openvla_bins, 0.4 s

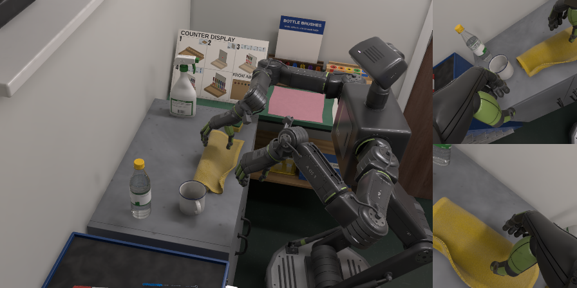R 2 1 1754, -12 83 55, -99 -16 2, 66, tips 15 6 124, 21 87 125, 4 87 126, -12 88 122, -28 90 109. L 114 101 1502, 3 70 72, 99 10 -14, 30, tips 15 -24 124, 21 -69 125, 4 -70 125, -13 -70 122, -27 -72 109. Camera 1171, 6 -78 -62

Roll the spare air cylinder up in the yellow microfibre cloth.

114 136 120 129 127 126 176 128 128 128 128 128 128 128 128 128 128 128 128 128 128 128 128 128 125 128 128 128 79 128 128 128 128 128 128 128 128 128 128 128 128 128 128 128
